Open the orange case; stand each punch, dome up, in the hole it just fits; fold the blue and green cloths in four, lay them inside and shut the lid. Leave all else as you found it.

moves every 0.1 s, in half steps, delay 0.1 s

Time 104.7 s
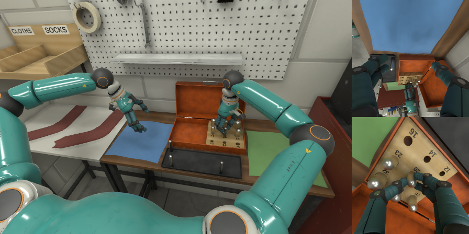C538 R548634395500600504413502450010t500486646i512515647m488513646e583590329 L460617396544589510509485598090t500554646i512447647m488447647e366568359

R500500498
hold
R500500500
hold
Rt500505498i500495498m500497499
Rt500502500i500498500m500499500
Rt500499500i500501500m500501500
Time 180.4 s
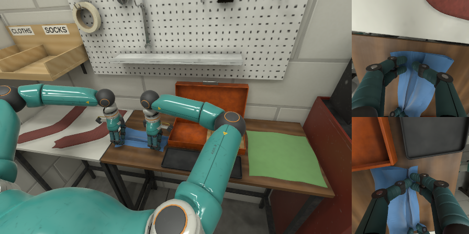C538 R472646386499600497468497405000t500495642i512507645m488507645e536593351 L428646398501600504517496598016t500517644i512484645m488484645e358570372

L500500498t500507501i500489503m500489503
L500498494498500500500t500504501i500489503m500489503
L500498490492500502500i500491502m500491502
L499498488488500503500
L500500492490500502500m500497500
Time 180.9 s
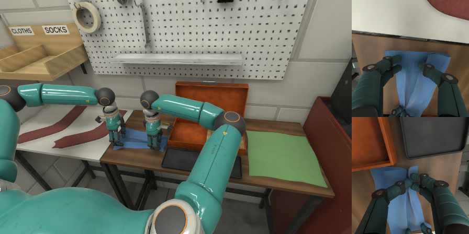C538 R472646386499600497468497405000t500495642i512507645m488507645e536593351 L428645397500600500517500599034t500524646i512473648m488473648e358570372

L500500498i500503499m500502499
Li500505499m500505499
Lm500505499
Li500503499
hold
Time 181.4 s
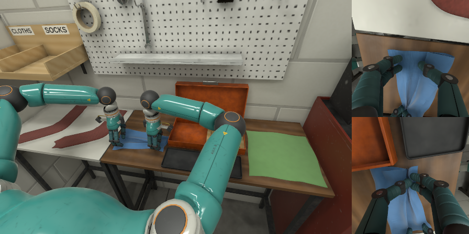C538 R472646386499600497468497405000t500495642i512507645m488507645e536593351 L428645396499600497517503599031t500524646i512476647m488476647e359570373

hold
hold
hold
L500498500
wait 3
L500496500
L500494498
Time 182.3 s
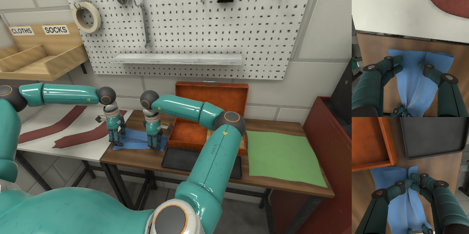C538 R472646386499600497468497405000t500495642i512507645m488507645e536593351 L427644396499600497517503599030t500524646i512477647m488477647e359570373

L502494490500492500500
L501500480500486500500
L501506484500490500500
L502512494e504496500
L500514500
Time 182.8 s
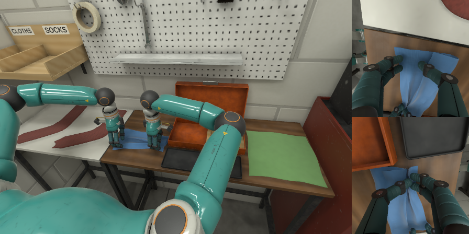C538 R472646386499600497468497405000t500495642i512507645m488507645e536593351 L428645393499600498510503599030t500524646i512477647m488477647e359569372

L500512500
hold
hold
Lt500497499i500502499m500503499
Lt500492498i500506498m500507498
L500508500t500488496i500509497m500510497
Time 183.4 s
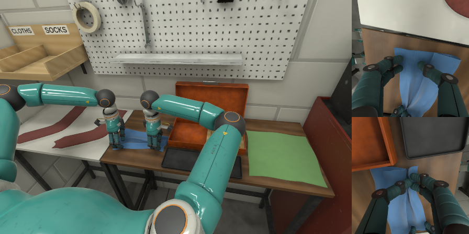C538 R472646386499600497468497405000t500495642i512507645m488506645e536593351 L428645393500600498510502599028t500523645i512478646m488478646e359569372

Lt500488496i500509497m500509497
Lt500489497i500509498m500509498
Li500507499m500507499
Lt500494498i500506499m500506499
Lt500496499i500505499m500505499
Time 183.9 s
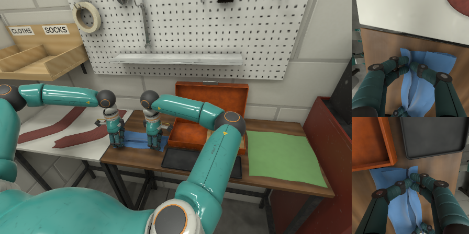C538 R472646386499600497468497405000t500495642i512507645m488506645e536593351 L428646393499600497510503599000t500507641i512490643m488491643e359569372

Lt500495499i500505499m500504499
L500502502t500496500i500504500m500503500
Lt500494498i500505499m500505499
L500504500t500494498i500506499m500506499
Lt500493497i500507498m500507498
hold
Lt500492497i500507498m500507498
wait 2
Lt500491496i500508497m500508497
hold
R500494500 L498498500
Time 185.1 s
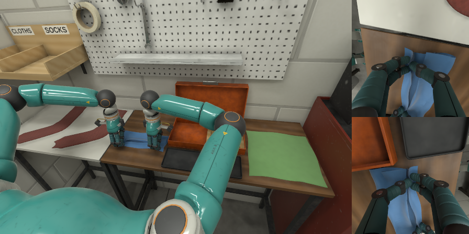C538 R472646386499600497468497405000t500495642i512507645m488506645e536593351 L428646393499600497510503599000t500506642i512493644m488493644e359569372

R498480502 L498484502
R498466502 L498468502t500491496
R498460500504500500500i500491497 L498460500504500500500
R498456500506498500500 L498458498506502498500i500508497m500508497
R496456500506498498500m500491497 L498456500506502498500
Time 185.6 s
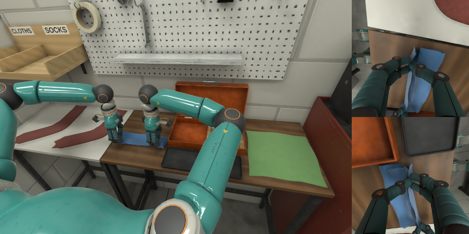C538 R471637386499600499469499405000t500495642i512507645m488506645e536589351 L427638393500600500511500599000t500506643i512493645m488493645e357566370

R496456500506498498500 L496456500506502500500
R496456498508498498500t500510495m500491496 L498454500508502500500t500490496
R498454496508498498500i500491496 L498454498508502498500
R498452496508498498500 L498452496508502498500t500490495m500509496
R496452496508496498500 L498454496506504500500t500490495i500509496e493474482
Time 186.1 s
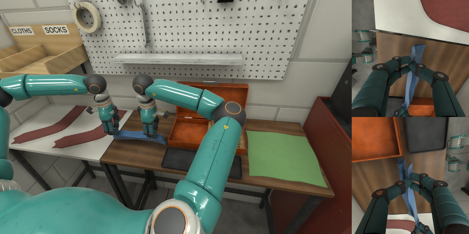C538 R471624386502600506470506405000t500494643i512506645m488506645e535582350 L427625393502600507512493599000t500506643i512493645m488493645e354561367

R496454494508496498500 L498452496506504500500
R498454494506498498500e496466492 L496454494508502498500
R496456492506498498500e497454486 L496454492508502498500
R496456492508498498500e497456486 L498456492508502500500e490498494
R496458490508498498500e497468488 L498456492508502500500e492504498
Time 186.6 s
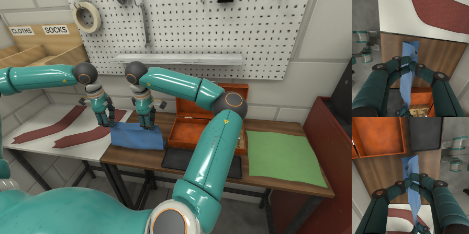C538 R469612384504599513473514405000t500494643i512506645m488506645e533572348 L426612391503599514515486598000t500506643i512493645m488493645e352556363

R496458490508498498500 L496460492506502498500e490500494
R495460488508498498500 L498460490506502498500e492500496
R495462486508498498500e497462482 L498460490508502500500e494500498
R497464486506498498500e497460480 L498464490508502500500e494494492
R497466486506498498500e497470484 L497466488508502498500
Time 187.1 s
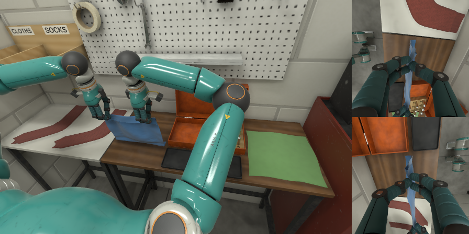C538 R468601381505598520475521405000t500494643i512506645m488506645e532563344 L425601389505598521517479596000t500506643i512493645m488493645e350556361

R495468488508498498500 L497466488508502498500
R495470488508498498500 L498470490
R497472488 L498472490502502500500
R498476490 L498474492e500500500
R498478492 L498478492e502504504
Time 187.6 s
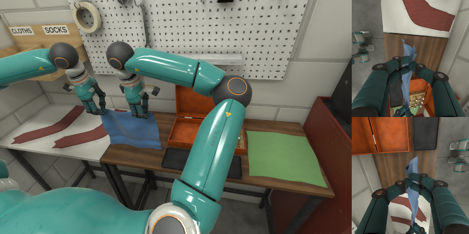C538 R468593378506597525477526406000t500494643i512506645m488506645e532559342 L424594386506597525518474595000t500506643i512493645m488493645e349553359

R498480494 L500482494e502502504
R498482496 L500482496
R500488498 L500488498
L500494500
hold
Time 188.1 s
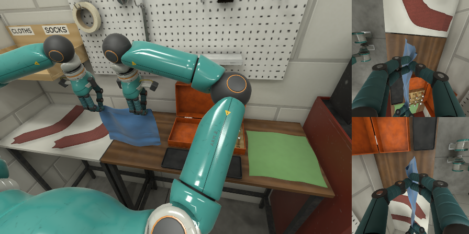C538 R467589377506597525477526406000t500494643i512506645m488506645e531556341 L424589385506597525518475595000t500506643i512493645m488493645e349553359

R500500500
hold
hold
hold
hold
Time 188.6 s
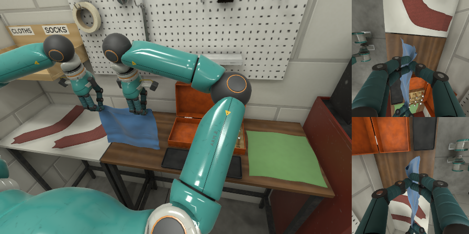C538 R467589377506597525477526406000t500494643i512506645m488506645e531556341 L424589385506597525518475595000t500506643i512493645m488493645e349553359

hold
hold
hold
hold
hold
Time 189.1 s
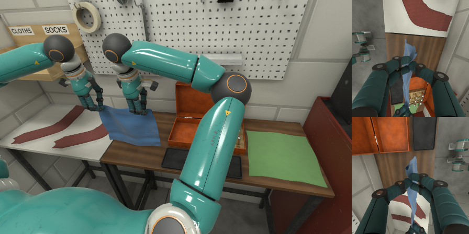C538 R467589377506597525477526406000t500494643i512506645m488506645e531556341 L424589385506597525518475595000t500506643i512493645m488493645e349553359

hold
hold
hold
hold
hold
